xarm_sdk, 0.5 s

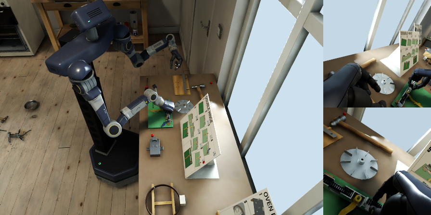R 457 79 900, -6 12 -99, 91 42 0, 2, tips 15 34 124, 16 58 125, 7 45 63, -10 42 56, -22 42 51. L 385 376 1039, -7 -82 -57, -100 9 0, 9, tips 15 -30 124, 15 -64 125, 7 -44 74, -10 -40 66, -22 -39 60. Base. Camera 807 -908 2077, -25 63 -74, 93 37 0
right.set_servo_cartesian([457.4, 78.6, 899.9, 179.9, -7.7, 115.1])
right.set_gripper_position(21)
right.move_thumb(15.1, 34.3, 124.0)
right.move_index(15.9, 58.0, 124.9)
right.move_middle(6.7, 45.4, 62.9)
right.move_ring(-10.0, 42.1, 56.0)
right.move_little(-22.1, 42.2, 50.8)
left.set_servo_cartesian([385.2, 375.8, 1039.5, 179.9, -55.1, -94.8])
left.set_gripper_position(77)
left.move_thumb(15.1, -30.2, 124.2)
left.move_index(15.4, -64.0, 125.4)
left.move_middle(6.5, -43.9, 73.7)
left.move_ring(-9.9, -40.0, 66.1)
left.move_little(-21.7, -38.7, 59.7)
base.move(0.0, 0.0, 0.0)

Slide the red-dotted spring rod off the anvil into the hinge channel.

right.set_servo_cartesian([458.3, 76.9, 900.5, 179.8, -7.7, 115.1])
right.set_gripper_position(1)
right.move_thumb(16.0, 44.8, 120.4)
right.move_index(17.6, 48.0, 121.4)
right.move_middle(6.6, 45.4, 62.7)
right.move_ring(-10.5, 41.6, 56.8)
right.move_little(-21.7, 42.3, 50.6)
left.set_servo_cartesian([385.3, 376.1, 1039.3, 179.9, -55.2, -94.8])
left.move_thumb(15.3, -30.6, 124.2)
left.move_index(15.3, -63.7, 125.4)
left.move_middle(6.5, -43.9, 73.6)
left.move_ring(-9.9, -40.0, 66.3)
left.move_little(-21.4, -39.1, 59.4)
base.move(0.0, 0.1, 0.0)
